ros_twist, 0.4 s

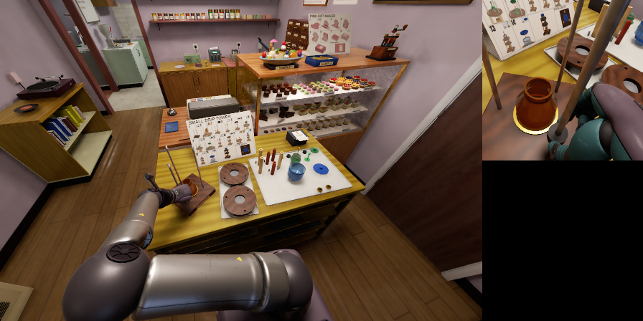R 531 269 102, 37 15 -92, 34 -94 -1, 12, tips 15 28 124, 15 65 125, 7 45 63, -10 42 56, -22 42 51. Base. Camera 20 132 773, 68 -22 -70, -30 -95 0

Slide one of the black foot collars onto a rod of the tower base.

twist: {linear: {x: 0.002, y: 0.000, z: -0.096}, angular: {x: 0.00, y: 0.00, z: 0.00}}
gripper: {position: 0.000}
thumb: {thumb_x: -0.005, thumb_y: -0.005, thumb_z: 0.001}
index: {index_x: 0.000, index_y: 0.004, index_z: 0.000}
middle: {middle_x: 0.000, middle_y: 0.000, middle_z: 0.000}
ring: {ring_x: 0.001, ring_y: 0.002, ring_z: -0.002}
little: {little_x: 0.000, little_y: 0.000, little_z: 0.000}
cmd_vel: {linear: {x: 0.000, y: 0.000}, angular: {z: 0.000}}
